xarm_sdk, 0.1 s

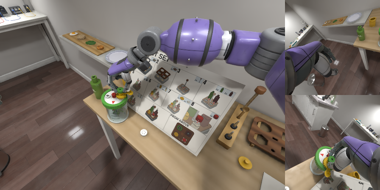R 482 -8 1070, -3 5 -100, 40 92 3, 19, tips 15 30 123, 24 63 125, 6 65 125, -10 41 58. L 391 333 1153, 0 0 -100, -100 -8 0, 28, tips 15 -25 124, 24 -68 125, 6 -68 125, -10 -41 66. Base. Head -12 46. Camera 103 -17 1418, 68 -14 -72, -21 -98 0
right.set_servo_cartesian([482.3, -7.8, 1069.6, 178.3, -2.6, 156.6])
right.set_gripper_position(166)
right.move_thumb(15.4, 30.2, 123.4)
right.move_index(23.9, 63.3, 124.9)
right.move_middle(5.9, 64.6, 124.6)
right.move_ring(-9.8, 40.7, 58.0)
left.set_servo_cartesian([391.2, 332.8, 1153.3, -179.9, 0.0, -85.1])
left.set_gripper_position(250)
left.move_thumb(15.0, -25.1, 124.1)
left.move_index(24.1, -68.4, 125.5)
left.move_middle(6.3, -68.4, 125.5)
left.move_ring(-10.0, -40.5, 66.0)
base.move(0.0, 0.0, 0.0)
head.move(-12.0, 46.0)

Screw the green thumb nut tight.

right.set_servo_cartesian([481.5, -9.6, 1065.6, 177.9, -1.7, 131.1])
right.set_gripper_position(33)
right.move_thumb(17.0, 48.6, 117.1)
right.move_index(22.1, 52.9, 121.6)
right.move_middle(5.6, 55.3, 121.3)
right.move_ring(-9.8, 41.5, 56.5)
left.set_servo_cartesian([392.0, 332.7, 1153.3, -179.9, 0.0, -85.1])
left.set_gripper_position(252)
left.move_thumb(15.0, -25.2, 124.2)
left.move_index(24.9, -68.4, 125.4)
left.move_ring(-10.0, -40.6, 66.1)
base.move(0.0, -0.1, 0.0)
